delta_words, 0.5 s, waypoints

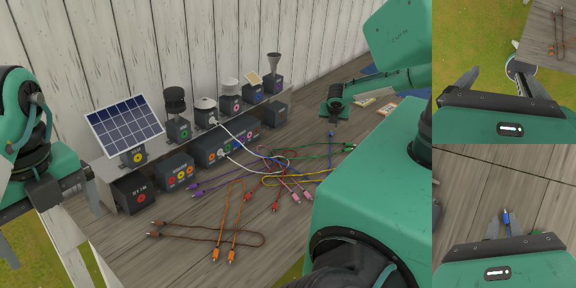R 452 750 1199, 17 87 47, 94 0 -34, 24. L -243 361 318, -1 100 0, 68 1 73, 110. Base. Camera 814, -3 57 82, 100 5 0

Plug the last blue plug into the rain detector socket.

R right 2 down 51 near 2 ccw 1 L right 0 B500500500
